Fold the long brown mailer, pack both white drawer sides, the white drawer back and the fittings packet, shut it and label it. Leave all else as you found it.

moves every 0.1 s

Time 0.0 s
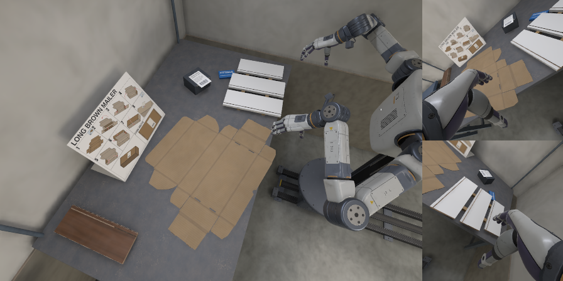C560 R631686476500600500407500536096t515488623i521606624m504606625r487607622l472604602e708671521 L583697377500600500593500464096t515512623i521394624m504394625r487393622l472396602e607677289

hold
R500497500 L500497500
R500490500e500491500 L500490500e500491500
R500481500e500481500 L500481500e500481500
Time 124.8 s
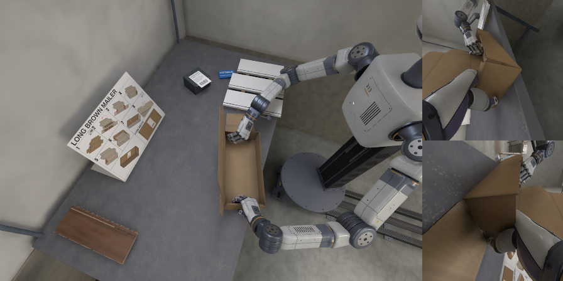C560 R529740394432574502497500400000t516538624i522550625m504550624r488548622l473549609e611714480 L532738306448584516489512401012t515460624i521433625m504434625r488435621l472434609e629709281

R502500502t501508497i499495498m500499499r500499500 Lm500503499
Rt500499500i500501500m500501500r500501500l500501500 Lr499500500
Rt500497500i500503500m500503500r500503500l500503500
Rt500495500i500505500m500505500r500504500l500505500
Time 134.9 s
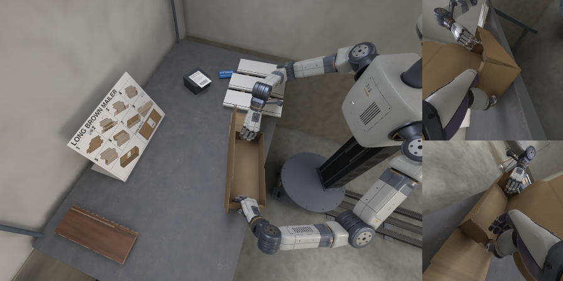C560 R547727394477597502493500400028t515525624i521568626m504568625r488569622l472571609e603707479 L532738306449584517486511402004t514457623i521438624m505438625r488437621l472435609e628709281

R513507500499501482500
R507508500499500488500
R503504500500500495500
hold
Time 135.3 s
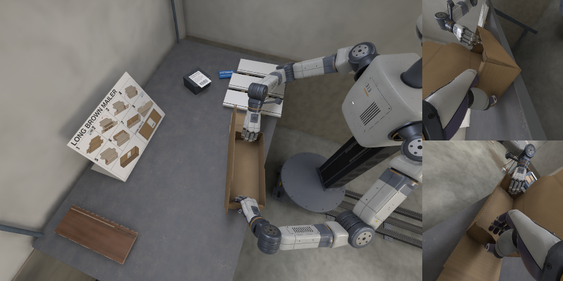C560 R550730394491600501492501400028t515525624i521568626m504568625r488569622l472571609e602707477 L531738306449584517486511402004t514457623i521438624m505438625r488437621l472435609e628709281

Rt500504500i500494500m500495500r500495500l500495500
hold
Rt500504500i500494500m500495500r500495500l500495500
Rt500504500i500494500m500495500r500495500l500494500
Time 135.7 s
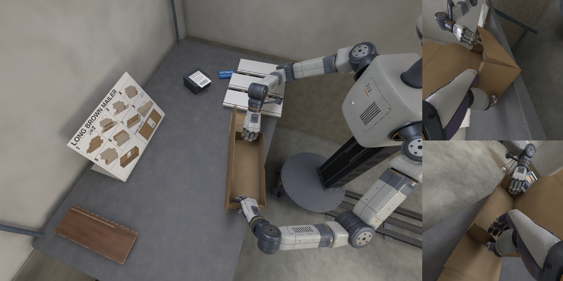C560 R550730394491600501492501400019t515529624i521562626m504563625r488563622l472566609e602707477 L531738306449584517486511402004t514457623i521438624m505438625r488437621l472435609e628709281

Ri500494500m500495500r500495500l500494500
Rt500504500i500494500m500495500r500495500l500494500
Rt500504500i500493499m500495500r500495500l500494500 Lt503472486l501503499
Rt500504500i500493500m500495500r500495500l500494500
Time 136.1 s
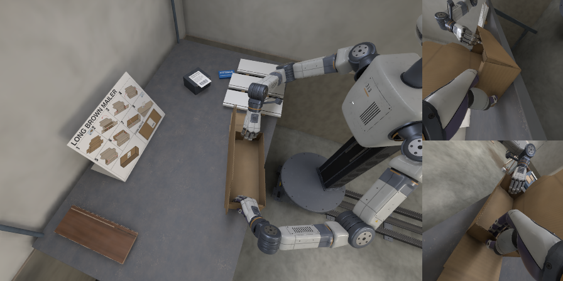C560 R550730394491600501492501400007t515533624i521554625m504557625r488557622l472558610e602707477 L531738306449584517486511402004t514457623i521438624m505438625r488437621l473436609e628709281

Rt500504500m500495500r500495500l501494500
Rt500504500m500495500r500495500
Rt500505500 Lt503472485i499511496m500507497r501505498l500501500
Rt500505498i499494498m500499499r500494500l500495500
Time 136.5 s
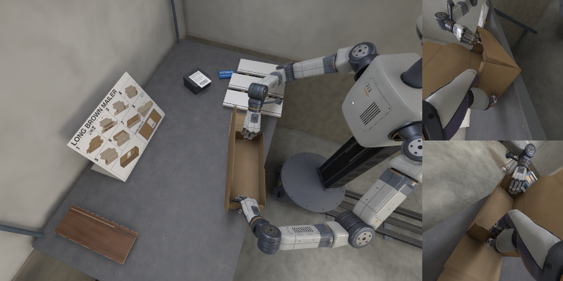C560 R550730394491600501492501400001t515536625i521551626m504552626r487552622l473553610e602707477 L532738306449584517486511402004t514457623i521438624m505438625r488437621l473435609e628709281

Rt502517493i498488495m500497497
R498501500500500498500t503527487i498482492m500493495
R496503500500500496500t504530486i498481491 Lr500504499l500502500
R494504500499500496500m501492496
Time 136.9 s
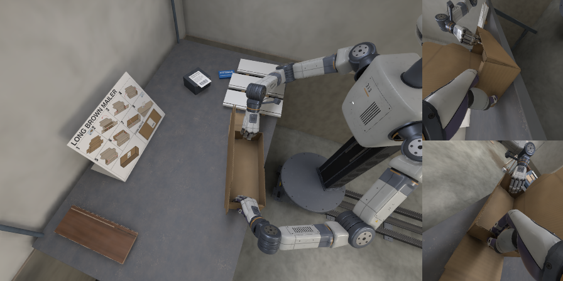C560 R550730393494600501492501400000t515538623i521550625m504552624r487547622l472549610e602707476 L532738306449584517486511402004t514457623i521438624m504438625r488437621l473435609e628709281

R494504500499500496500
R494505501500500496500
R495505501500500496500m500492496
R497504501500500497500
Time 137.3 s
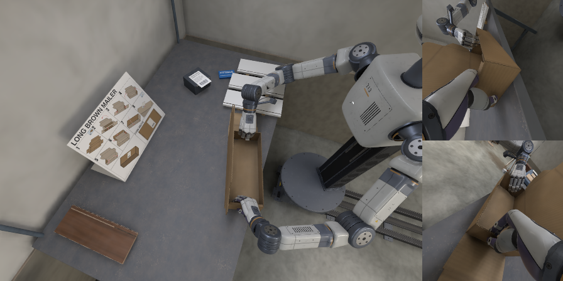C560 R548731394500600500492500400000t515539623i521550626m505552625r487547622l472549610e600706474 L532738306449585517486511402004t514457623i521438624m504438625r488437621l472436609e628708281

hold
hold
L500503500501501501500
R499502500 L500506501
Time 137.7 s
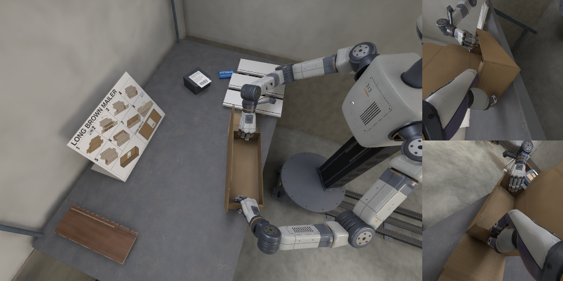C560 R548732394501600500492500400000t515539623i521550626m505552625r487547622l472549610e600706474 L531738306449584517486511402004t514457623i521438624m504438625r488437621l472436609e628708282

L500509501t502475488i500509497m500506498l500503499
L500512501t502473487i500510497
L500515501501502501500t502472485i500511496
L500518502l501502500
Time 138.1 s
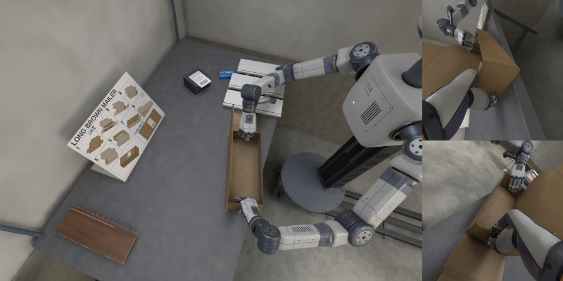C560 R548732394500600500492500400000t515539623i521550626m505552625r487547622l472549610e600706474 L531739306449585517486512402004t513457624i521439624m504438625r488437621l472436609e628708282

L500519501t506471485i499512496m500507497
hold
L500518501
hold
Lt505473487i499510496m500506498r500503499
Lt504479490i500507497m500504498r500502499
Lt504483493i500505498m500503499r500502500
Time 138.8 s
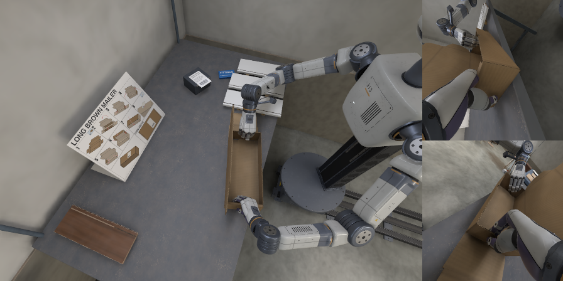C560 R548732394500600500492500400000t515539623i521550626m505552625r487547622l472549610e600706474 L532739306450585517486512402004t513458624i521439624m504438625r488437621l472436609e627708282

Lt503485494i500503499r500501500l500501500
Lt503487495i500502499m500502499
Lt503489496
Lt503490497i500501500m500501500
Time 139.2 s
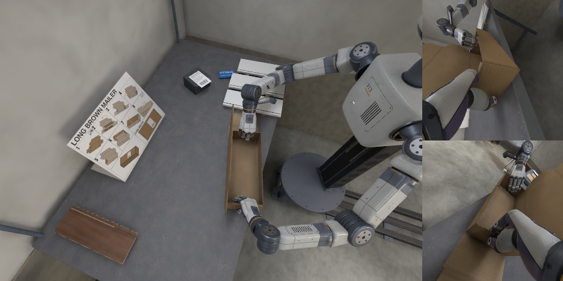C560 R548732394500600500492500400000t515539623i521550626m505552625r487547622l472549610e600706474 L532739306450585517486512402005t513458624i521438624m504438625r488437622l472436610e627708282

Ll501502500
Lt503491497
Li500501500
L500514501t503492498
L500509501
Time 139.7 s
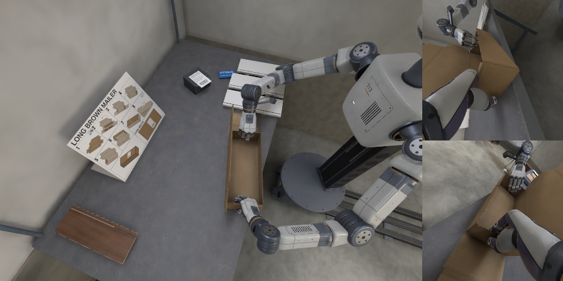C560 R548732394500600500492500400000t515539623i521550626m505552625r487547622l472549610e600706474 L532739306450585518485512402006t513459624i521438625m504438625r488437622l472437610e627708282

L500504501t503492498i500500499
L500499501t503492498
L500498501
Lt501493498i500500501
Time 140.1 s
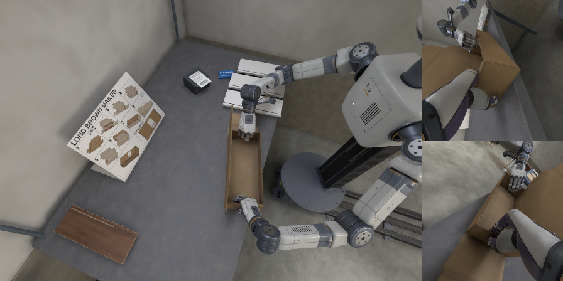C560 R547732394501600500492500400000t515539623i521550626m505552625r487547622l472549610e600706474 L531738306450584518485512402007t515459625i521437624m504438625r488437622l473437610e628708282

L500500501501501501500m500501500
Lt500493497
Lt500495498i500499500
Lm500500499
L500500500
Lt499494498
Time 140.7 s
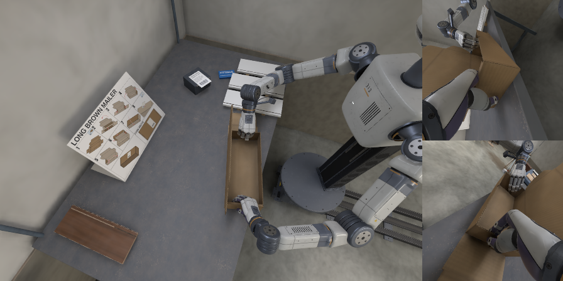C560 R547732394501600500492500400000t515539623i521550626m505552625r487547622l472549610e600706474 L531738306449584519484512402008t515460624i521436625m504437625r488438622l473437610e628708282

Lt501495498
Ri497480490m500492496
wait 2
L500503500t501494498
L500506500i500501500
L500509500
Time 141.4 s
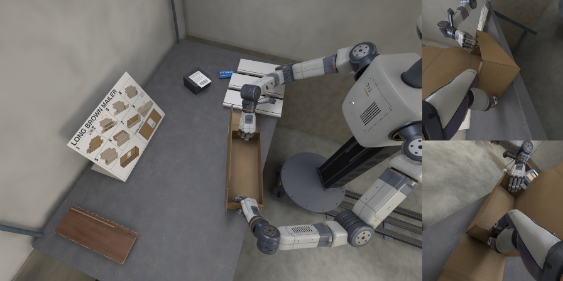C560 R548732394501600500492500400000t515538623i522550625m504552625r487547622l472549610e600706474 L531739307449584519484512402008t515460624i521436625m504437625r488438621l473437610e628709282

L500512500t501493498
L500515499t501492498m500501500
L500518499t501491498i500501500l500502499
hold
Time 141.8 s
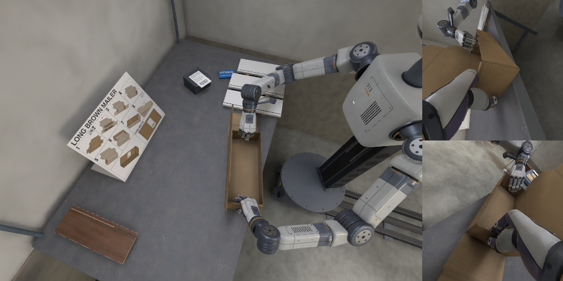C560 R548732394500600500492500400000t515538623i522550625m504552625r487547622l472549610e600706474 L532739307449584519485512402007t514459624i521437625m504438625r488438621l472437609e627708282

L499518499
Ll500501500
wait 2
L499519499
L499520499
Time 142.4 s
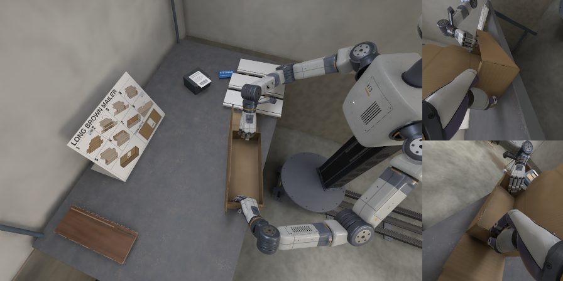C560 R548732394500600500492500400000t515538623i522550625m504552625r487547622l472549610e600706474 L532739306450585518485512402006t513459624i521437625m504437625r488437621l472436609e627708283

L499522499
L499523500
Lt503492497
hold
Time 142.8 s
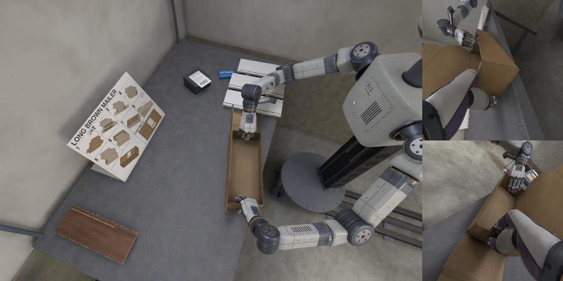C560 R548731394500600500492500400000t515538623i522550625m504552625r487547622l472549610e600706474 L532739307450585518485512402006t513459624i521437625m504437625r488437621l472436609e627708283

hold
hold
L499522499
L499519499
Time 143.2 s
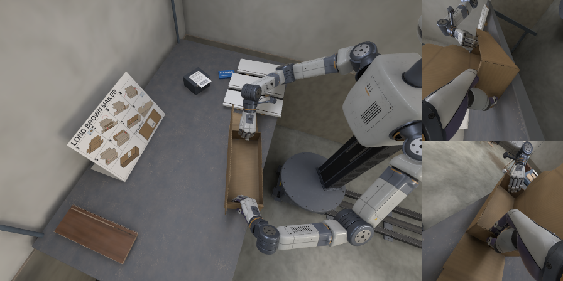C560 R548732394500600500492500400000t515538623i522550626m504552625r487547622l472549610e600706474 L532739307450585519485513402007t513459624i521438625m504438625r488437621l472436609e627708283

L499513500
L500506500
L500500500e505500495
R501501499501501500500 L500498500500502502500
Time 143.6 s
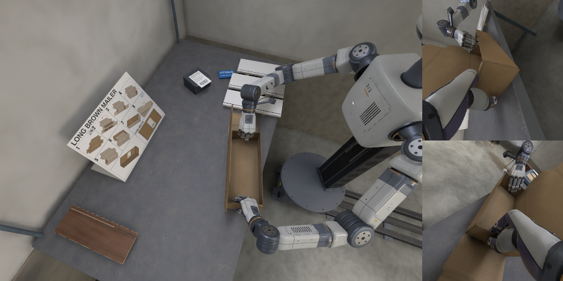C560 R548732394501600500492500400000t515538623i522549625m504552625r487547622l472549610e600706474 L532739306451585518484512402007t514459624i521437625m504437625r488437622l472437609e627708282

R508501497500503500500t505528486 L500498499500503502500
R514501494500504500500 L500499498501505502500t501494498i500499500
R517501493500505500500 L500499496501506501500
R520501491500506500500 L499500496501507501500t500494498
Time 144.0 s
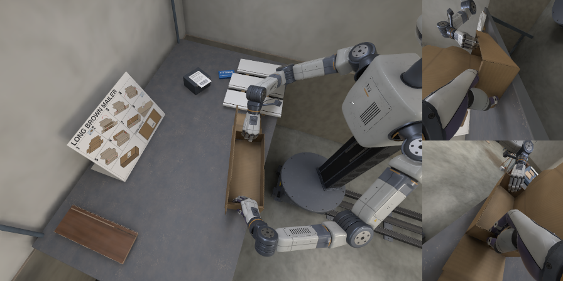C560 R553732391501600500486500401000t515538623i522549625m504552625r487547622l472549610e602708475 L532739305451584522477512403007t514459624i521437625m504437625r488438621l472437609e626707282

R522501490500507500500 L499500496500507500500
R522501490500508500500 L500500496500507500500
R522501490500508500500 L500500496500508500500
R522501490500508500500 L500500497501508500500t499493498i500501500
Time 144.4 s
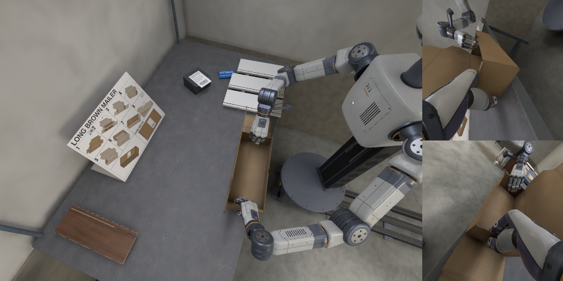C560 R562732387500600500475500403000t515538623i522549625m504552625r487547622l472549610e605711476 L532739304454584527467512406007t514459624i521436625m504437625r488438621l472437609e622703283

R521501489500507500500 L499500497501507500500t499494498
R518501491500506500500 L500500498500506500500
R515501492500505500500 L500500498500505500500
R511501494500504500500 L500500499500504500500t500493498
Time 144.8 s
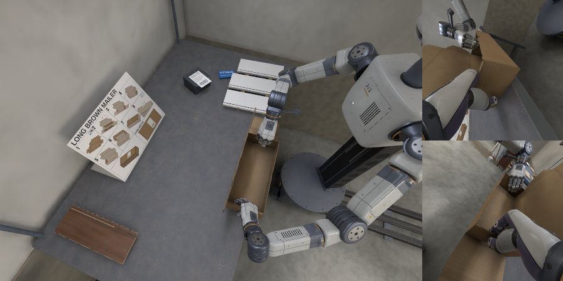C560 R569732383500600500467500406000t515538623i522549625m504552625r487547622l472549610e608714475 L532738303456584531459512409007t514459624i521437625m504437625r488437621l472437609e618700284

Lt500492498
Lt500491497i500501499
R500501500 Lt499494498i500500499
hold
Rt503515495i498490496m500496498
Rt500499500i500499500m500499500
